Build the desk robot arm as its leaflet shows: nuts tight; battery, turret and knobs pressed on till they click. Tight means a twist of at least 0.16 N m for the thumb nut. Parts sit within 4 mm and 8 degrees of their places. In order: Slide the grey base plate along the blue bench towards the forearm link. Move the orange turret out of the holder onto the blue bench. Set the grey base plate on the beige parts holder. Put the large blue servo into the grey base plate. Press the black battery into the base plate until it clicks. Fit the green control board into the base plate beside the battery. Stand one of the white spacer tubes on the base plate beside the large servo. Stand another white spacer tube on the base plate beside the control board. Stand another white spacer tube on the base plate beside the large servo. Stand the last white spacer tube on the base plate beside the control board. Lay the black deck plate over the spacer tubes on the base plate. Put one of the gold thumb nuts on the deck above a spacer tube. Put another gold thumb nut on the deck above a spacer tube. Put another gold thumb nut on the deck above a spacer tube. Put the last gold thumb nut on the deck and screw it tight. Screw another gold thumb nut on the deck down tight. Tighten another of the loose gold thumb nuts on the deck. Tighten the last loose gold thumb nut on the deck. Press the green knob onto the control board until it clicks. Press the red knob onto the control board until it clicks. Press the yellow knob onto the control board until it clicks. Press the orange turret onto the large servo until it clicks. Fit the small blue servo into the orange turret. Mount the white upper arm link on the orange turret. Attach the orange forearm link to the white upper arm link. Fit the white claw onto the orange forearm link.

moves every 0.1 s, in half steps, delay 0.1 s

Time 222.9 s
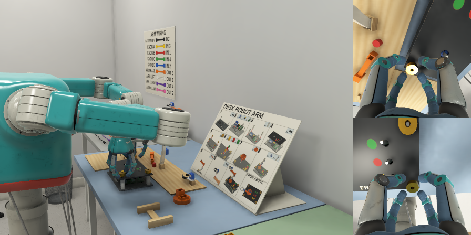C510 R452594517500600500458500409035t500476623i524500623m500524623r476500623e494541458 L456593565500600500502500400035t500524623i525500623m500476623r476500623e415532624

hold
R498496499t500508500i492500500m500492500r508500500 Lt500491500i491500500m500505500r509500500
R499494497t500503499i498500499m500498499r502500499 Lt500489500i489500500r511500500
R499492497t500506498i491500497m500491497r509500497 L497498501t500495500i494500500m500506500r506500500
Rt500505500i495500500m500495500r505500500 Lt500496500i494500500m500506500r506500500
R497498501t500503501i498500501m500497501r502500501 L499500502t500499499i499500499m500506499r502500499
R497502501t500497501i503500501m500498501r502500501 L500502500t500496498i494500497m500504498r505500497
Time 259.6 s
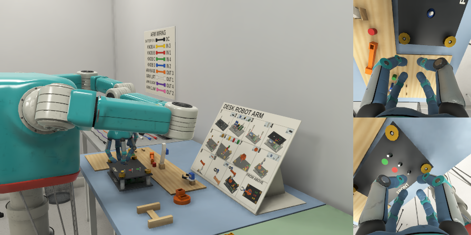C510 R450585526500600500408500460029t500478623i521500623m500521623r479500623e500540474 L448585574500600499468499405029t500521623i521500623m500479623r479500623e398525627

L500498500
hold
hold
R511496495500486500500 L499500514 B500500500
R523494492500472500500 L502504534
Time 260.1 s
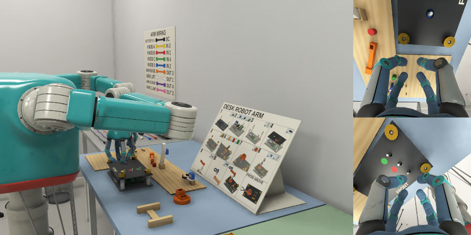C510 R450585525500600500409500459029t500478623i521500623m500521623r479500623e500540474 L448585574500600499468499405029t500521623i521500623m500479623r479500623e398525627

R529492491500466500500 L506508556500502500500
R532492494500464500500 L507512575
R533492492500462500500 L507514582503502500500
R533492489500462500500 L508512577
R533492489501462498500 L506510564
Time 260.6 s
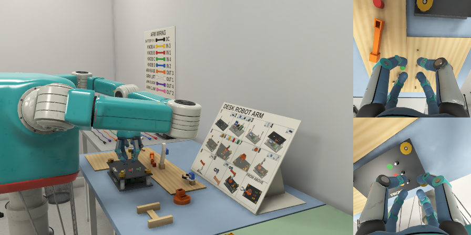C510 R458583523500600500428500431029t500478623i521500623m500521623r479500623e502538467 L450589592500600500467500406029t500521623i521500623m500479623r479500623e391526632

R531490491501462498500 L505508551500502500500
R531490491500464500500 L503504537
R533492492500464500500 L501502523
R531492491500462500500
R531492491500462500500
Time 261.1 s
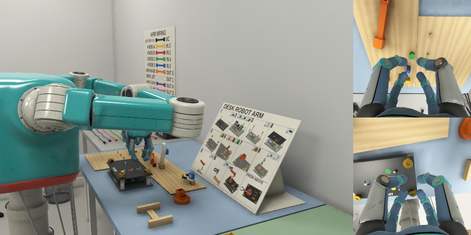C510 R468582521500600500456500410029t500478623i521500623m500521623r479500623e504535459 L451591603500600500466500406029t500521623i521500623m500479623r479500623e387527634

R531492491500462500500 L498496499
R531492491501462498500
R531492491501462498500
R533492492500462500500
R533490492500462500500
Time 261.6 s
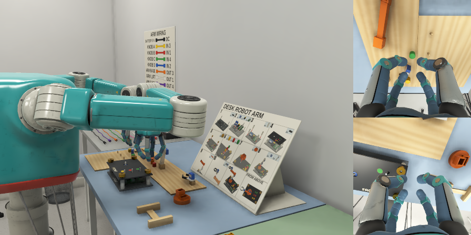C510 R477580519500600500491500400029t500478623i521500623m500521623r479500623e505533453 L451591603500600500466500406029t500521623i521500623m500479623r479500623e387527634

R531490491501462498500
R531492491501464498500
R531492491500464500500
R531492491500462500500
R531492491500462500500
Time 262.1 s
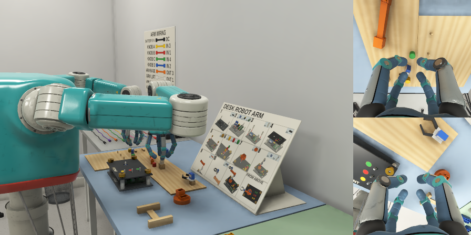C510 R486578517500600501525501403029t500478623i521500623m500521623r479500623e505532447 L451591603500600500466500406029t500521623i521500623m500479623r479500623e387527634

R531492491500462500500
R534490490501462498500
R533490492501462498500
R531492491500462500500
R531492491498462499500
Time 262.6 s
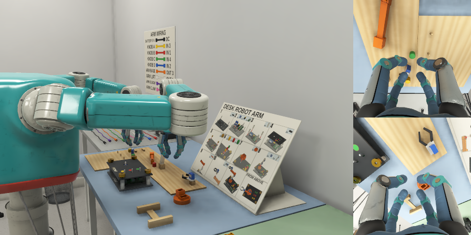C510 R495577515500600501558501419029t500478623i521500623m500521623r479500623e505530443 L451591603500600500466500406029t500521623i521500623m500479623r479500623e387527634

R531492491500462497500
R531492491501464498500
R531492491500464500500
R531492491500462500500
R531490491500462500500
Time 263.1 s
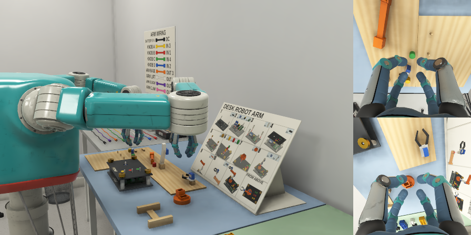C510 R504575513500600501583500444029t500478623i521500623m500521623r479500623e505529440 L451591603500600500466500406029t500521623i521500623m500479623r479500623e387527634

R531492491500462500500
R531492491501462498500
R531490491501462498500
R531490491500464500500
R528492493500470500500
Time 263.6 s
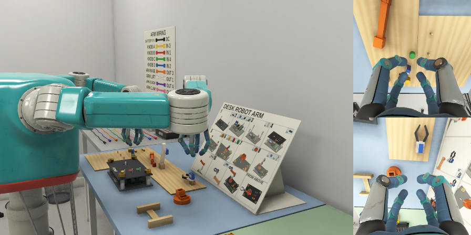C510 R513574510500600501597500477029t500478623i521500623m500521623r479500623e504528438 L451591603500600500466500406029t500521623i521500623m500479623r479500623e387527634

R521494495500476497500
R510494497500486497500
R502496497
hold
hold
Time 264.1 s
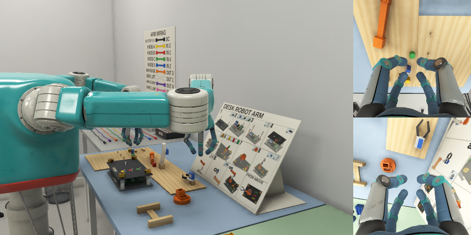C510 R518573509501600501600499491029t500478623i521500623m500521623r479500623e504527438 L451591603500600500466500406029t500521623i521500623m500479623r479500623e387527634

Ri501500500m500501500r499500500
Rt500493503i511500503m500508503r489500503
Rt500477505i534500504m500524505r466500504
Rt500460502i557500497m500541502r444500496
Rt500459498i557500489m500543498r443500489
Ri540500486m500532495r460500486
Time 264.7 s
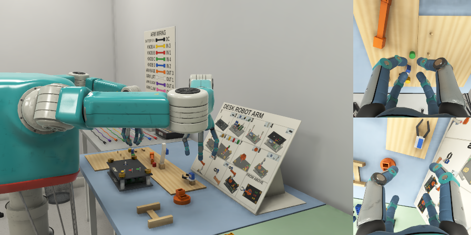C510 R518573509501600501600499491085t500449628i561500627m500549628r440500627e504527438 L451591603500600500466500406029t500521623i521500623m500479623r479500623e387527634

Rt500485496i521500488
Ri510500493r491500493
Rr493500495
Ri504500497 L500500500
Ri504500497 L501516498
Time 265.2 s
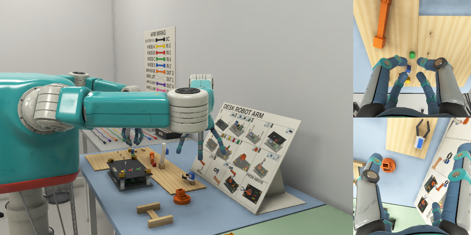C510 R517573509501600501600499491126t500428623i592500613m500572623r411500615e504527438 L451591603500600500466500406029t500521623i521500623m500479623r479500623e387527634

L500534497
Ri503500497r497500497 L500546497
Rr497500497 L500552497t500495500i496500500m500503500r504500500
Rr497500497 L500542497m500504500r505500500
L498526499t500494500i495500500m500504500r505500500
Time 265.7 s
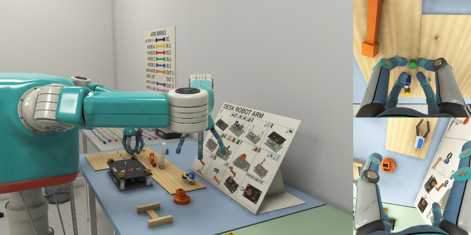C510 R517573509501600501600499491126t500427623i595500609m500573623r409500613e504527438 L452602602500600500466500406026t500519623i520500623m500480623r480500623e388533634

L498510499t500495500i495500500m500504500r506500500
Lt500495500i495500500m500504500r506500500
Lt500495500i495500500m500504500r506500500
Lt500495500i495500500m500505500r506500500
Lt500498499i498500499m500502499r503500498
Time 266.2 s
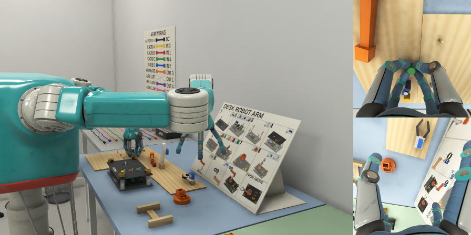C510 R517573509501600501600499491126t500427623i596500609m500573623r409500613e504527438 L452605602500600500466500406014t500512624i514500624m500485623r487500624e388535633

Lt500491494i487500492m500513492r514500491
Lt500483488i476500483m500524484r525500482
Lt500479485i470500477m500530478r530500477
Rt500505500m500496500r495500496 L498494499i471500478m500529479
Rt500512500m500488500 L498480499t500481487r528500480
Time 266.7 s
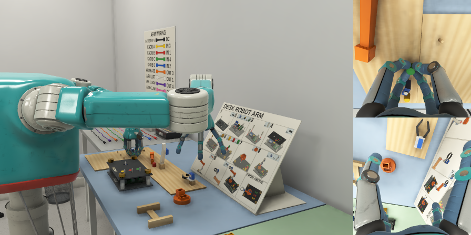C510 R517573509501600501600499491126t500428623i596500609m500573623r409500613e504527438 L452605602500600500466500406009t500509622i512500622m500486622r490500622e388535633

Rt500512500 L498462499498498499500
Rt500510500m500489500 L500442493500496500500
Rt500507500m500490500 L503428480500494500500
Rt500505500m500489500 L509438450500492500500
Rt500505500m500491500 L514456419500492500500
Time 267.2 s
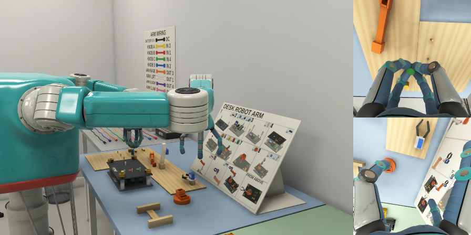C510 R517573509501600501600499491099t500443624i596500609m500556624r404500609e504527438 L452592599500600500469500405009t500509622i512500622m500487622r490500622e388529634

Rt500505500m500496500 L519474400500492500500
Rt500505500m500500499 L519486393500492500500
Ri499500501m500489499 L519492395500492500500
Rt500499500i501500500m500498500 L521492394500494500500
Rt500502500 L519492393500494500500
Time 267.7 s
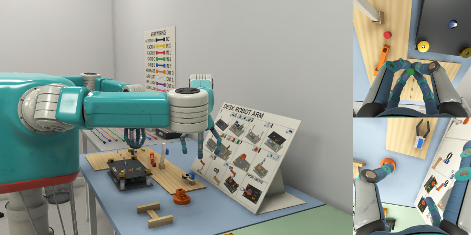C510 R517573509501600501600499491083t500450624i596500609m500546623r404500609e504527438 L458587572500600500477500403009t500509622i512500622m500487622r490500622e403528623

L519492393501492498500
L521492394501492498500
L520492398500492500500
L518492404498494499500
L514494416498494499500
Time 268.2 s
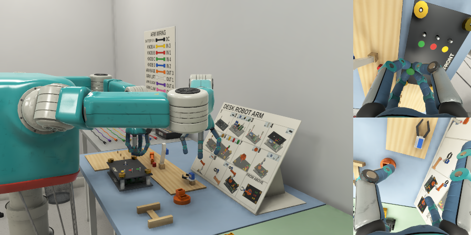C510 R518573509501600501600499491083t500451624i595500610m500548623r404500609e504527438 L463586544500600501483501401009t500509622i512500622m500487622r490500622e419528604

L510502438
L506512458500496500500i470499478m501529480r527499481
L503516480i470499478m501529480r527499481
L500518493i470499478m501529480r527499481
L498510499i470499478m501529479r527499481
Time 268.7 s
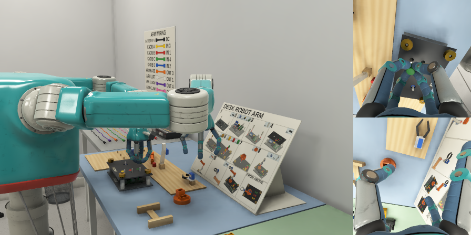C510 R518573509501600501600499491083t500451624i595500610m500548623r404500609e504527438 L466588531500600501487501401009t500509622i512500622m500487622r490500622e425529591

Li470499478m501529479r527499481
Li470499478m501529479r527499481
Li470499478m502529479r527499481
L498498499501500498500i470499478m502529479r527499481
L498502499506500492500i470499478m502529479r527499481
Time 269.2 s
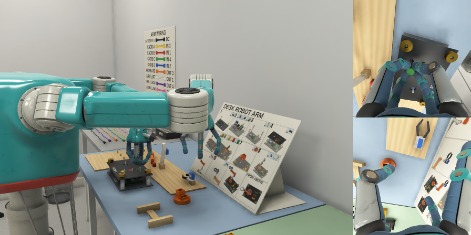C510 R517573509501600501600499491083t500451624i595500610m500548623r404500609e504527438 L466589531500600501487501401009t500509622i512500622m500487622r490500622e425530591

L497504498509500487500i470499478m502529479r527499481
L497504498509500487500t501482488i470499478m502529479r527499481
L497504498507500490500t501482488i470499478m502529479r527499481
L497506498t501482488i470499477m502529479r527499481
L498506499501500498500t501482488i470499477m502529479r527499481
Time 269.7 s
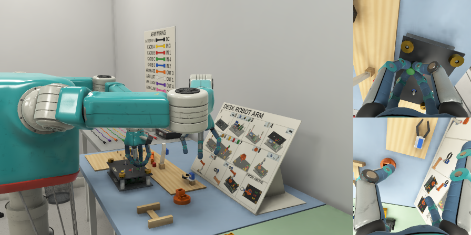C510 R517573509501600501600499491083t500451624i595500610m500548623r404500609e504527438 L465591531509599507487509401009t500509622i512500622m500487622r490500622e425529590

L498506499t501482488i470499477m502529479r527499481
L498508499t501482488i470499477m502529479r527499481
L497512500t501482488i470499477m502529479r527499481
L499512502t501482488i471499478m502529479r527499481
L500506500t501482488i471499478m502529479r527499481
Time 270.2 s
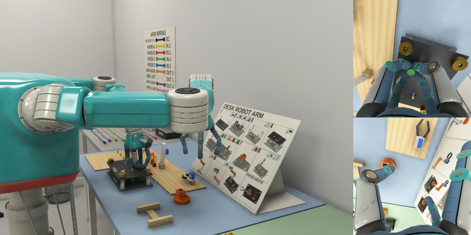C510 R518573509501600501600499491083t500451624i595500610m500548623r404500609e504527438 L465594531510599507487509401009t500509622i512500622m500487622r490500622e425530590

Lt501482488i471499478m502529479r526498481
Lt501482488i471499478m502529479r526498481
Lt501482488i471499478m502529479r526498481
Lt501482488i471499478m502529479r526498481
Lt501482488i471498478m502529479r526498481
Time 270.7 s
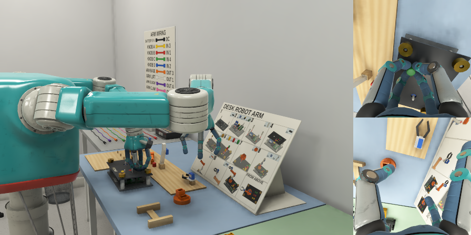C510 R517573509501600501600499491083t500451624i595500610m500548623r404500609e504527438 L465595531510599507487509401009t500509622i512500622m500487622r490500622e425531590

L498500499t501482488i471498478m502529479r526498481
L498502499t501482488i471498478m502529479r526498481
L498504499t501482488i471498478m502529479r526498482
L498506499t501482488i471498478m503529479r526498482
L498508499t501482488i471498478m503529479r526498482
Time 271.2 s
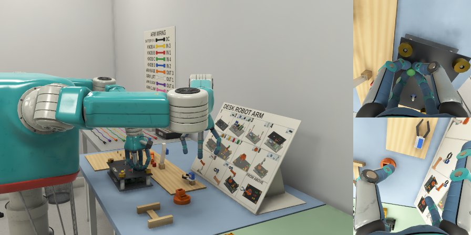C510 R517573509501600501600499491083t500451624i595500610m500548623r404500609e504527438 L465595531510599507487509401009t500509622i512500622m500487622r490500622e425531590

L498510499t501482488i471498478m503529478r526498481
L498512499t501482488i471498478m503529478r526498481
Li471498479m503529479r526498482
Lt501482488i471498479m503528479r526498482
L498512499t501482488i471498479m503528479r526498482
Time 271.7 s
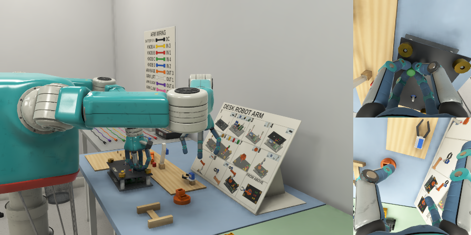C510 R517573509501600501600499491083t500451624i595500610m500548623r404500609e504527438 L465595531510599508487509401008t500509622i512500622m500487622r490500622e425531590

Lt501482488i471498479m503528479r526498482
Lt501486492i477499486m502522486r520499488
L498506499t500495498i492499496m501508496r508499497
L498498499t500501500i501500500m500499500r499500500
L498490499t500502500i502500500m500498500r498500500
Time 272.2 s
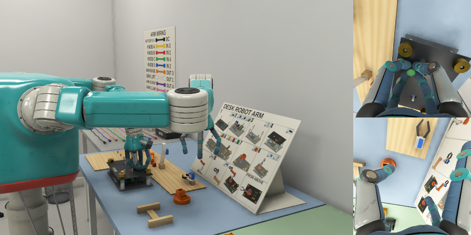C510 R517573509501600501600499491083t500451624i595500610m500548623r404500609e504527438 L465595531510599508487509401010t500510622i512500622m500486622r489500622e425531590

L498482499t500503500i502500500m500498500r497500500
L498484499t500502499i502500499r498500499
Lm500499499
Lm500499500
Lt500498501i498500501m500502501r502500501
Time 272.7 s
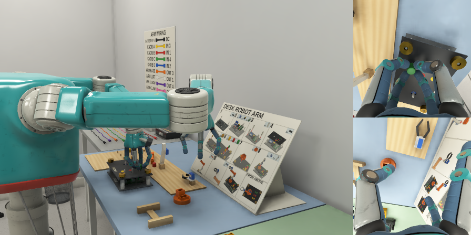C510 R517573509501600501600499491083t500451624i595500610m500548623r404500609e504527438 L465593531510599507487509401016t500513622i516500622m500484622r486500622e425529590

L498496499i498500502
hold
Lt500496500i496500500m500504500r504500500
Lt500496500i494500500m500501500r505500500
Lt500501500i499500500m500500499r503500500
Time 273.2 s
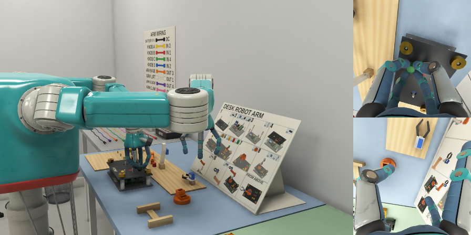C510 R518573509501600501600499491083t500451624i595500610m500548623r404500609e504527438 L465593531510599507487509401012t500511623i514500624m500485624r488500623e425529590

Lt500493495i487500493m500513493r511500493
Lt500485490i476500484m500524485r522500484
Lt500479485i469500476m500531478r529500476
Lt500481487m500529479r528500478
Lr527500480
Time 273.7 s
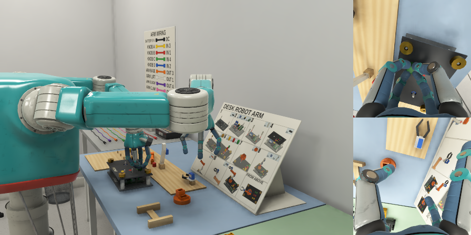C510 R518573509501600501600499491083t500451624i595500610m500548623r404500609e504527438 L465593531510599507487509401008t500508621i512500623m500487622r491500622e425529590

Lr526500480
hold
Lt500483488
hold
L498498499
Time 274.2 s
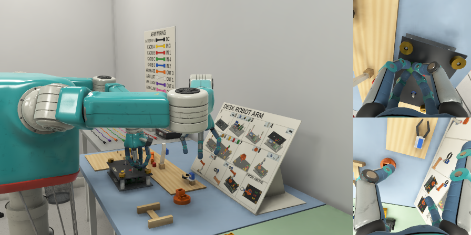C510 R517573509501600501600499491083t500451624i595500610m500548623r404500609e504527438 L465593531510599507487509401008t500508621i512500623m500487622r491500621e425529590

L498502499
L498504499
L499506502
L500508500
L500508500
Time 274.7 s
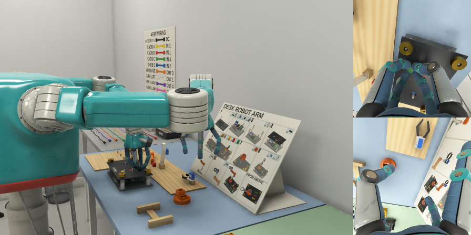C510 R517573509501600501600499491083t500451624i595500610m500548623r404500609e504527438 L465593531510599507487509401008t500508621i512500623m500486622r491500621e425530590

hold
L499510502
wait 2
L500498500
Lt500484489i470499477m501529480r526499481
Li470499477m501529479r526499481
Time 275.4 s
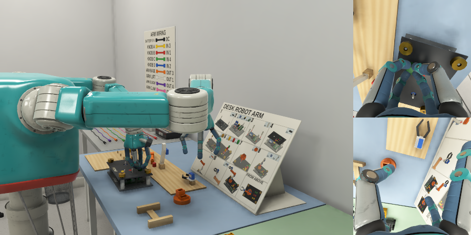C510 R517573509501600501600499491083t500451624i595500610m500548623r404500609e504527438 L465593531510599507487509401008t500508621i512500623m500486622r491500621e425530590

Li470499476m501530479r526499481
L498498499i470499476m501529479r526499480
Li470499476m501529479r526499480
Li470499477m501529479r526499481
Li470499477m501529479r526499481
Li470499477m501530479r526499481
Rt500507500m500492500 Lt500491495i483499490m501516491r514499492
Rt500510500m500488500 Lt500499500i499500500m500501500r501500500
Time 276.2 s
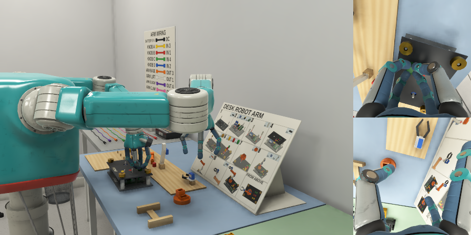C510 R517573509501600501600499491083t500451624i595500610m500548623r404500609e504527438 L465593531510599507487509401008t500508621i512500623m500486622r491500622e425530590

Rt500510500 Lt500501500i501500500m500499500r499500500
Rt500512500m500488500 Lt500503500i502500500m500498500r498500500
Rt500512500m500487500 Lt500504499i503500499m500497499r497500499
Rt500513500m500487500 Lr497500499
Rt500506499m500495499
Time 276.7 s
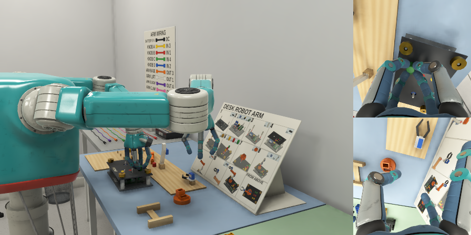C510 R517573509501600501600499491052t500467624i595500610m500532624r404500609e504527438 L465593531510599507487509401014t500511622i515500623m500484623r488500622e425530590

Rt500510497i500500499m500487496r501500501 Lt500502500i502500500r497500500
Rt500504500i501500499m500496500r500500499 Lt500503501m500500501r496500501
Rt500507497i501500499m500489496r501500500 Lt500504502
Rt500515493i499500500m500479489r502500502
Rt500502499i503500498m500497499r498500498 Lt500502501r498500501
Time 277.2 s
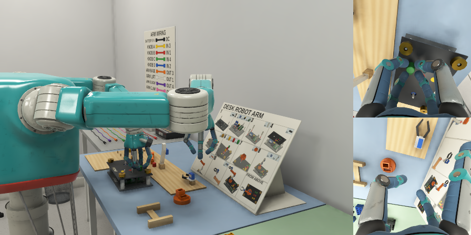C510 R517573509501600501600499491028t500479622i594500611m500520622r406500611e504527438 L465593531510599507487509401020t500516622i518500623m500482623r484500622e425530590

Rt500505498i501500499m500492497r499500499
Rt500491505i504500496m500513507r497500497 Lt500501500
Rr497500497
Ri503500497r498500498
Rt500498501 L500492500
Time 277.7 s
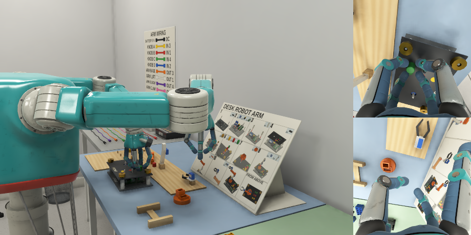C510 R517573509501600501600499491022t500481622i592500612m500516621r408500612e504527438 L465593531510599507487509401022t500518623i518500623m500482623r482500623e425530590

Ri505500495 L500482500
Ri506500495r498500498 L496474505
L493468517
Ri503500497 L489474539499498502500
Rr496500497 L485488568
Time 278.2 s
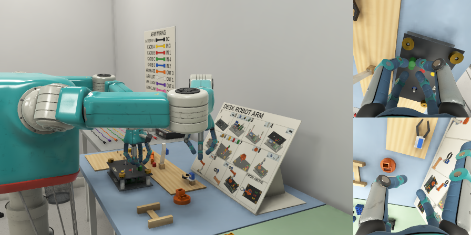C510 R518573509501600501600499491029t500479623i595500610m500521623r410500614e504527438 L465589533510599507487509401022t500518623i518500623m500482623r482500623e425527592

R492498507i501500499 L481498587498498503500
R485498521i502500498 L478502595
R472496542i502500498r497500497 L477502597498500503500
R458496561i503500497r497500497 L477502597
R447498576r497500497 L477502597499498504500
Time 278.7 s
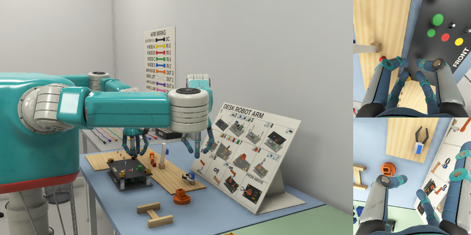C510 R514573514501600501600499491029t500479623i594500610m500521623r407500611e505528442 L460588555507600506488506401022t500518623i518500623m500482623r482500623e414526611

R444498583 L477502600
R443496585r497500497 L477500600498498503500
R442496586r497500497 L477500597
R442498584 L477502597498498503500
R442498584502500501500 L478500598
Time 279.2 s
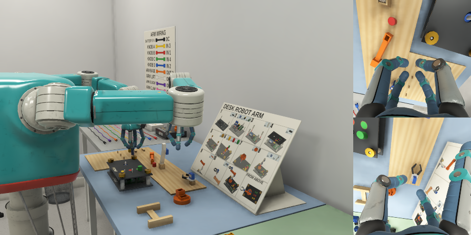C510 R500573537501600500600499491029t500479623i594500610m500521623r407500612e503528464 L454589583505600504490504401022t500518623i518500623m500482623r482500623e397526628

R443496585 L478500598499498502500
R443496585 L478500595498498503500
R443500585 L479502593
R444508583 L480502589499500502500
R450524572 L481500577
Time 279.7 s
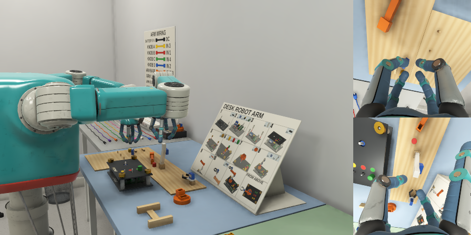C510 R484573560500600500600500491029t500479623i594500610m500521623r408500612e494528488 L449590609502600502491502400022t500518623i518500623m500482623r482500623e381526637

R462546556 L484498563500498503500
R477558535 L490498545
R488558516 L494498528
R494546505 L495498516500500500500
R497530500
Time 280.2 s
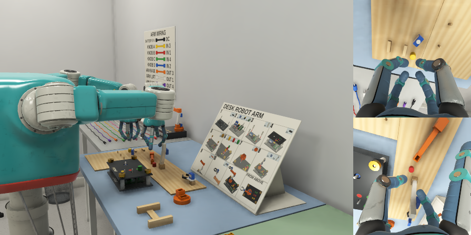C510 R476586573500600501600500491029t500479623i594500610m500521623r408500612e485533501 L445591625500600501492501400022t500518623i518500623m500482623r482500623e375525639

R498514499
R498504499 L498496499
hold
hold
hold
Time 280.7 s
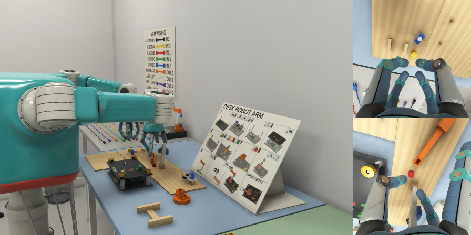C510 R475591574500600501600500491029t500479623i594500610m500521623r408500612e484536501 L445591626500600501492501400022t500518623i518500623m500482623r482500623e374525640

Lt500503501i505500502m500497501r496500502
Lt500516505i517500505m500484505r483500504
Lt500535505i552500501m500465505r448500501
Lt500544501i569500488m500453500r431500488
Lt500539496i559500482m500459496r441500482
Lt500524494i535500482r465500482
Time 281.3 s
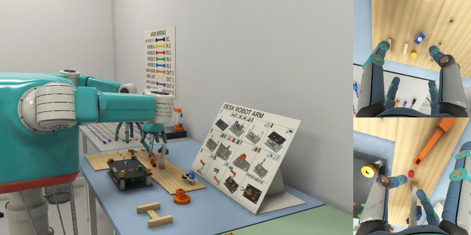C510 R475591574500600501600500491029t500479623i594500610m500521623r408500612e484536501 L445591626500600501492501400097t500556628i572500624m500446628r428500624e374525639

Lm500488496
Li507500494r493500494
Lt500501500
R498508499
R498526496500498500500 Li502500498
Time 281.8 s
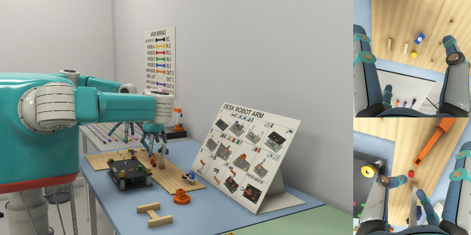C510 R475591574500600501600500491029t500479623i594500610m500521623r408500612e484536501 L445591626500600501492501400126t500573623i593500611m500428623r405500609e374525639

R498542496 Li503500497
R498550496
R497546498t500505500i502500498m500495500
R498534499
R498518499t500505500m500495500
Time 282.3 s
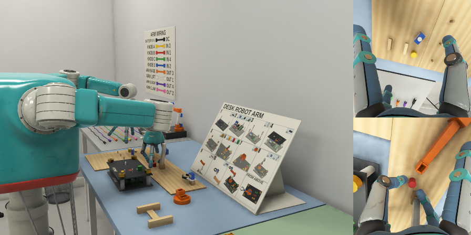C510 R475603573500600501600500492025t500481623i594500610m500519623r408500612e483541501 L445591626500600501492501400126t500573623i593500612m500427623r404500608e374525639

Rt500505500m500495500
R498498499t500505500m500495500
Rt500505500m500495500
Rt500505500m500494500
Rt500504498i502500498m500492496
